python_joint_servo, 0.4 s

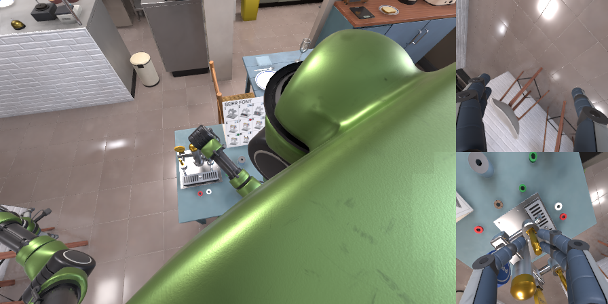R joints 2 -12 120 -27 -92 -122, 397 -261 976, -6 14 -99, -43 89 15, 19, tips 0 -19 146, 12 17 147, -12 18 147. L joints 18 36 57 -13 -103 -16, 688 443 984, 45 16 -88, -89 4 -45, 126, tips 0 75 145, 12 -74 147, -12 -74 147. Torso joints 770. Base. Head -48 63. Camera 77 -46 1756, 30 -34 -89, -74 -67 0
right.servo_j([0.033, -0.209, 2.098, -0.469, -1.598, -2.135])
right.gripper.move(0.019)
right.move_thumb(0.000, -0.019, 0.146)
right.move_index(0.012, 0.017, 0.147)
right.move_middle(-0.012, 0.018, 0.147)
left.servo_j([0.310, 0.636, 0.990, -0.220, -1.797, -0.283])
left.gripper.move(0.126)
left.move_thumb(0.000, 0.075, 0.145)
left.move_index(0.012, -0.074, 0.147)
left.move_middle(-0.012, -0.074, 0.147)
torso.move(0.770)
base.move(0.000, 0.000, 0.000)
head.move(-0.834, 1.100)

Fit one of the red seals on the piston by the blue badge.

right.servo_j([0.033, -0.203, 2.119, -0.470, -1.621, -2.148])
right.gripper.move(0.021)
right.move_thumb(0.000, -0.020, 0.146)
right.move_index(0.012, 0.018, 0.147)
